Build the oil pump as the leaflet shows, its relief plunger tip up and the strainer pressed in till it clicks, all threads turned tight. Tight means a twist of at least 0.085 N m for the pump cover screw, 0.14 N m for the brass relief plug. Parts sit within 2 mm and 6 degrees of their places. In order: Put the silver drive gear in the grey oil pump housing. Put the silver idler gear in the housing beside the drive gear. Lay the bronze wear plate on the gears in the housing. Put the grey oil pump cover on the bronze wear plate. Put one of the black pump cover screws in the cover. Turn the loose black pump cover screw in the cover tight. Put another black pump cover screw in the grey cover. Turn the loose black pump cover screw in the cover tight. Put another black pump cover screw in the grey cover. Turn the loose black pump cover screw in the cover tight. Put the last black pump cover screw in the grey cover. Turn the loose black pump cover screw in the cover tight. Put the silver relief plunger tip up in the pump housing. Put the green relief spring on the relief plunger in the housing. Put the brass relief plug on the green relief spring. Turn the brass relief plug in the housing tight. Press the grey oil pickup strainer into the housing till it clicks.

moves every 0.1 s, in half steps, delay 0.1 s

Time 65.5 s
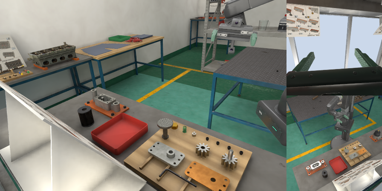C528 R568538402456507410590510457110e661476424

hold
B501498503
B503492510
B506484520
B509477530
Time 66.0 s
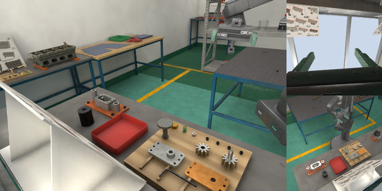C528 R568538401459507409591510460110e660476427

B511470539
B514463548
B517457556
B520452563
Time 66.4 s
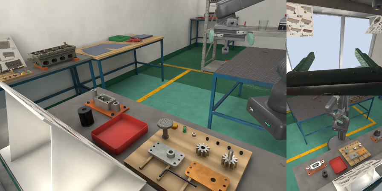C528 R567538402472507404596510473110e655476441

B522448569
B523444574
B524442577
B525441578
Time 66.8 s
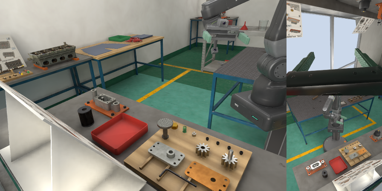C528 R565538403491507401599510492110e646476455

B526440579
B526440579
B525442577
B524445574
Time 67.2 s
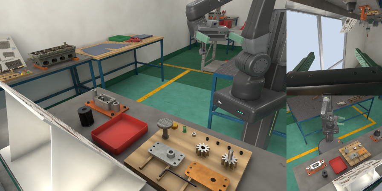C528 R562538403518507402598510519110e624476477

B522448569
B520452563
B517457557
R502500498 B515463549
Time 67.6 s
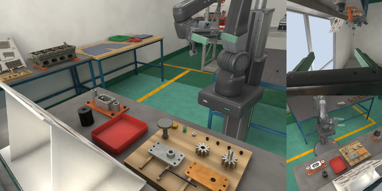C528 R560538403537507407592510538110e607476487

B512469540
B509476531
B506483522
B503491512
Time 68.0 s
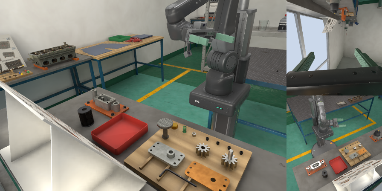C528 R559538402546507411588510546110e598476490

hold
hold
hold
hold
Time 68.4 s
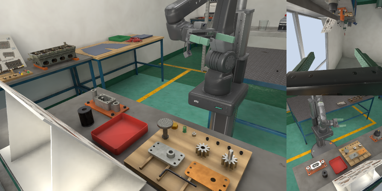C528 R560538402547507412588510547110e596476491

hold
R500502498506498504460
R502506496515496509460
R502510494523494514460
R501512492529494518500
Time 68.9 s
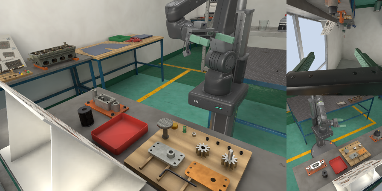C528 R560539401548516414586510550110e598476492

R501516488538490525500
R499520486545486535460
R497520486545484539460
R495520484543482541475
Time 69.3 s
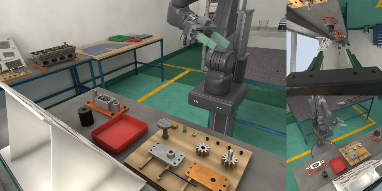C528 R559543399548550428579512560041e599476493

R493520484542482545500
R493518483538480545500
R493518481534478546500
R490518479530476548500
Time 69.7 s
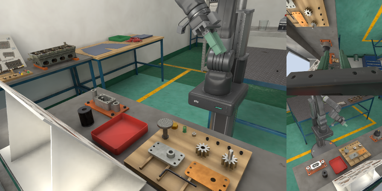C528 R558547396537579451566515573026e597476491

R490516475524472548500
R488516471520468549500
R487518467513464545500
R489518461509460541500
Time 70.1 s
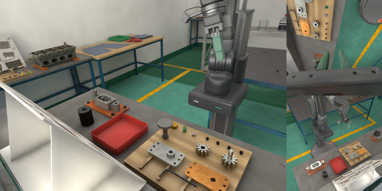C528 R556551390513595473543519588026e595476484

R491518457505454538500
R492518450502448532500
R494520446504442522500
R494522444505440514500
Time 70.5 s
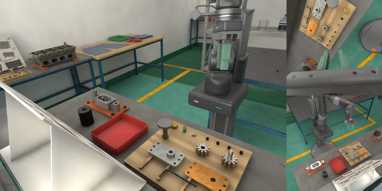C528 R554555380493597478504522598026e594477475

R496524444507438510500
R498524446509436507500
R498526446511436507500
R496528446509438509500
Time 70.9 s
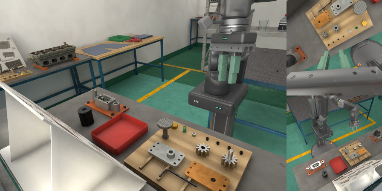C528 R553560366495598482451513586026e590482457

R496532446505440516500
R494534446498440520500
R494540444486444521500
R494548448476448522500
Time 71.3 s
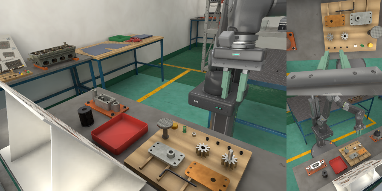C528 R552568353491598480417503555026e589486447

R497560460473460518500
R498566472475474512500
R499558486483486507500
R498544498
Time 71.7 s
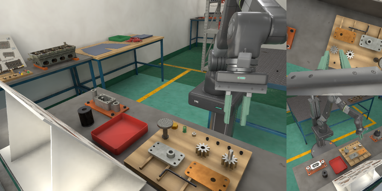C528 R551582344487591461405500531026e589487444

R500532502
R500522502498500500500
R500510502
hold
